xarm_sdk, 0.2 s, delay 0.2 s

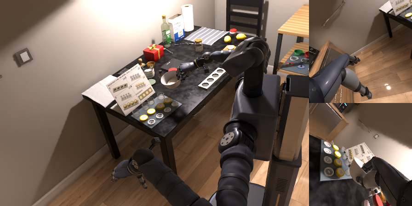R 521 -469 901, 46 5 -88, 77 47 43, 0, tips 16 41 124, 20 56 125, 5 51 125, -13 51 121, -28 60 109. L 430 399 1029, 0 0 -100, -99 17 0, 96, tips 15 12 123, 21 -106 124, 4 -106 125, -13 -107 122, -28 -104 102. Base. Camera -3 895 1875, 38 -69 -61, -92 -37 -15
right.set_servo_cartesian([520.6, -469.2, 901.1, 154.0, 10.2, 116.2])
right.set_gripper_position(0)
right.move_thumb(15.9, 40.7, 123.6)
right.move_index(19.5, 56.2, 125.0)
right.move_middle(5.2, 50.8, 125.1)
right.move_ring(-12.5, 51.1, 121.2)
right.move_little(-27.6, 59.6, 108.5)
left.set_servo_cartesian([429.9, 399.1, 1028.8, -179.9, 0.0, -99.8])
left.set_gripper_position(850)
left.move_thumb(15.1, 12.0, 123.1)
left.move_index(21.1, -105.7, 124.2)
left.move_middle(4.0, -106.2, 125.3)
left.move_ring(-12.5, -106.9, 121.5)
left.move_little(-28.1, -104.4, 102.2)
base.move(0.0, 0.0, 0.0)

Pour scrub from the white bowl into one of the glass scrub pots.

right.set_servo_cartesian([589.9, -415.1, 911.4, 163.7, 18.7, 130.6])
right.set_gripper_position(3)
right.move_thumb(16.4, 67.1, 110.7)
right.move_index(19.7, 41.0, 118.7)
right.move_middle(5.0, 42.1, 120.4)
right.move_ring(-11.9, 48.5, 120.2)
right.move_little(-27.7, 59.5, 108.4)
left.set_servo_cartesian([430.1, 399.6, 1028.3, -179.9, 0.0, -99.8])
